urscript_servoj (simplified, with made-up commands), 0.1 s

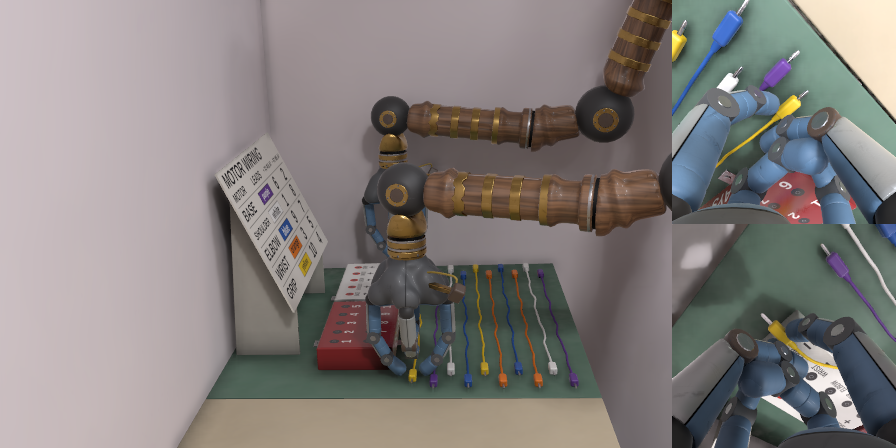R joints 23 16 -18 82 5 -97 -96, 651 -338 66, 0 0 -100, 0 100 0, 0, tips 0 17 151, 15 1 179, 0 -25 112, -12 0 178. L joints 13 10 -27 84 4 -93 -78, 600 156 23, -1 1 -100, 3 100 1, 0, tips 0 -17 153, 19 0 179, 0 24 111, -20 0 179. Torso joints 603. Base. Camera 522 1474 600, 14 -96 -25, -99 -12 -6
right: servoj([0.4039, 0.2811, -0.3083, 1.4250, 0.0821, -1.6898, -1.6698])
right: rq_move(255)
right: set_thumb([0.000, 0.017, 0.151])
right: set_index([0.015, 0.001, 0.179])
right: set_middle([0.000, -0.025, 0.112])
right: set_ring([-0.012, 0.000, 0.178])
left: servoj([0.2347, 0.1700, -0.4733, 1.4748, 0.0720, -1.6287, -1.3615])
left: rq_move(255)
left: set_thumb([0.000, -0.017, 0.153])
left: set_index([0.019, 0.000, 0.179])
left: set_middle([0.000, 0.024, 0.111])
left: set_ring([-0.020, 0.000, 0.179])
set_torso([0.603])
set_base([0.000, 0.000, 0.0000])

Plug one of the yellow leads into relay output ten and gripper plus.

right: set_thumb([0.000, 0.021, 0.147])
right: set_index([0.011, 0.001, 0.177])
right: set_middle([0.000, -0.026, 0.114])
right: set_ring([-0.007, 0.000, 0.175])
left: servoj([0.2353, 0.1676, -0.4727, 1.4665, 0.0705, -1.6141, -1.3632])
left: rq_move(254)
left: set_thumb([0.000, -0.020, 0.150])
left: set_index([0.020, 0.000, 0.179])
left: set_middle([0.000, 0.026, 0.113])
set_base([0.000, 0.000, 0.0003])
